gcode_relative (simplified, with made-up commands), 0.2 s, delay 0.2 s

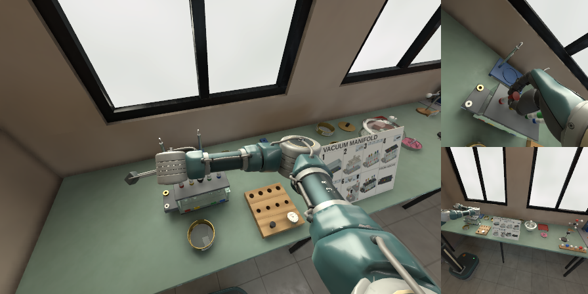R 494 62 199, 4 -3 -100, 100 9 3, 7, tips 14 34 124, 24 54 125, 8 58 124, -10 43 56, -22 42 51. Base. Head -12 46. Camera 130 -19 704, 68 -14 -72, -21 -98 0

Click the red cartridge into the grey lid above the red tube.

G91 G1 X0.4 Y1.4 Z5.8 A0.3 B0.0 C0.1 S0.0
M100 (thumb) -0.2 -2.4 1.5
M100 (index) 0.6 1.1 0.9
M100 (middle) -0.1 1.0 0.7
